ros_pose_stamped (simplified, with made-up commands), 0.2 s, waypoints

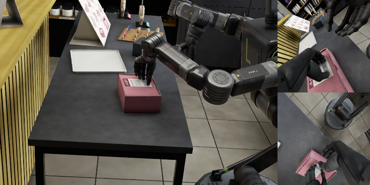R 439 -82 948, 84 1 -54, -54 2 -84, 20, tips 15 29 124, 21 64 125, 4 65 126, -12 65 122, -27 67 109. L 550 -25 887, 1 0 -100, 1 100 0, 36, tips 14 -21 124, 21 -71 125, 4 -72 125, -13 -73 122, -28 -75 109. Base. Camera 921 1582 1614, -19 -88 -43, -98 17 7
right_pose: {position: {x: 0.4388, y: -0.0820, z: 0.9482}, orientation: {x: -0.616, y: 0.627, z: -0.329, w: 0.346}}
right_gripper: {position: 0.0204}
right_thumb: {thumb_x: 0.0151, thumb_y: 0.0292, thumb_z: 0.1245}
right_index: {index_x: 0.0211, index_y: 0.0644, index_z: 0.1254}
right_middle: {middle_x: 0.0044, middle_y: 0.0649, middle_z: 0.1257}
right_ring: {ring_x: -0.0124, ring_y: 0.0649, ring_z: 0.1218}
right_little: {little_x: -0.0275, little_y: 0.0669, little_z: 0.1093}
left_pose: {position: {x: 0.5495, y: -0.0245, z: 0.8871}, orientation: {x: 0.004, y: 1.000, z: 0.002, w: 0.003}}
left_gripper: {position: 0.0360}
left_thumb: {thumb_x: 0.0142, thumb_y: -0.0206, thumb_z: 0.1245}
left_index: {index_x: 0.0210, index_y: -0.0713, index_z: 0.1253}
left_middle: {middle_x: 0.0041, middle_y: -0.0718, middle_z: 0.1248}
left_ring: {ring_x: -0.0125, ring_y: -0.0726, ring_z: 0.1215}
left_little: {little_x: -0.0276, little_y: -0.0747, little_z: 0.1093}
base: {forward: 0.0000, left: 0.0000, turn_left: 0.000}

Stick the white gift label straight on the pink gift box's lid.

right_pose: {position: {x: 0.4397, y: -0.0821, z: 0.9480}, orientation: {x: -0.617, y: 0.627, z: -0.328, w: 0.345}}
right_gripper: {position: 0.0203}
right_thumb: {thumb_x: 0.0151, thumb_y: 0.0293, thumb_z: 0.1244}
right_index: {index_x: 0.0213, index_y: 0.0648, index_z: 0.1255}
right_middle: {middle_x: 0.0044, middle_y: 0.0655, middle_z: 0.1254}
right_ring: {ring_x: -0.0124, ring_y: 0.0645, ring_z: 0.1217}
right_little: {little_x: -0.0279, little_y: 0.0663, little_z: 0.1093}
left_pose: {position: {x: 0.5493, y: -0.0232, z: 0.8734}, orientation: {x: 0.006, y: 1.000, z: 0.004, w: -0.001}}
left_gripper: {position: 0.0358}
left_thumb: {thumb_x: 0.0149, thumb_y: -0.0214, thumb_z: 0.1248}
left_index: {index_x: 0.0210, index_y: -0.0733, index_z: 0.1254}
left_middle: {middle_x: 0.0041, middle_y: -0.0724, middle_z: 0.1254}
left_ring: {ring_x: -0.0126, ring_y: -0.0724, ring_z: 0.1215}
left_little: {little_x: -0.0272, little_y: -0.0745, little_z: 0.1093}
